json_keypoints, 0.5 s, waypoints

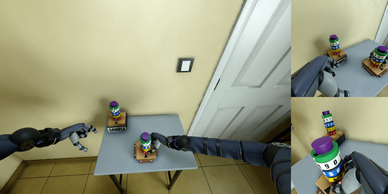R 445 -32 43, -22 71 -67, 95 31 1, 34, tips 15 13 125, 15 80 125, 6 45 63, -10 42 56, -22 41 51. L 423 240 186, -10 -49 -87, -98 21 0, 51, tips 15 -2 124, 15 -92 125, 6 -44 74, -10 -41 66, -21 -39 60. Base. Camera 135 -6 681, 76 -4 -64, -6 -100 0
{"right": {"points": [472.3, -117.0, 123.2, 419.6, -40.0, 43.1, 471.1, -23.4, 43.4], "thumb": [15.0, 13.2, 124.6], "index": [14.7, 80.0, 125.4], "middle": [6.4, 44.7, 62.8], "ring": [-10.1, 42.4, 56.1], "little": [-21.6, 41.4, 51.2]}, "left": {"points": [435.2, 299.1, 289.8, 388.6, 247.7, 185.7, 457.9, 233.2, 185.9], "thumb": [15.1, -2.0, 124.3], "index": [14.5, -91.6, 125.2], "middle": [6.2, -43.8, 74.2], "ring": [-9.7, -40.6, 66.3], "little": [-21.4, -39.0, 59.6]}, "base": [0.0, 0.0, 0.000]}

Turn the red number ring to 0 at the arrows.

{"right": {"points": [499.5, -104.5, 123.1, 433.0, -42.2, 42.6, 465.1, -20.1, 42.6], "thumb": [14.5, 25.4, 123.5], "index": [16.1, 68.4, 124.4], "middle": [6.4, 44.8, 62.7], "ring": [-10.5, 41.9, 56.6], "little": [-21.0, 40.5, 51.8]}, "left": {"points": [435.3, 299.8, 289.5, 388.6, 248.3, 185.5, 457.9, 233.7, 185.7], "thumb": [15.3, -1.2, 124.0], "index": [14.7, -90.9, 125.0], "middle": [6.3, -43.9, 74.3], "little": [-20.8, -39.1, 59.1]}, "base": [-0.1, 0.0, 0.000]}
